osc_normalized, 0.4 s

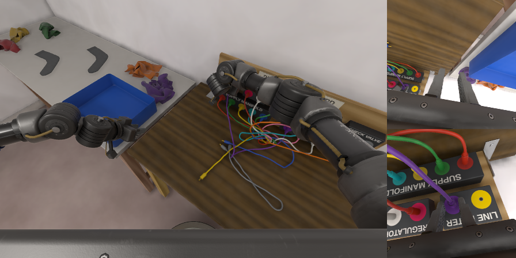R 767 -190 171, 63 -45 -64, 58 81 0, 28. L 520 222 174, 58 -32 -75, 48 88 0, 28. Base. Head 0 54. Camera 123 0 723, 58 0 -81, 0 -100 0

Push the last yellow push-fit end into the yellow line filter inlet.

[-0.101, 0.076, 0.112, -0.001, 0.001, 0.071, 0.49, 0.000, 0.000, 0.000, 0.000, 0.000, 0.000, 0.49, 0.000, 0.000, 0.000, 0.000, 0.000]
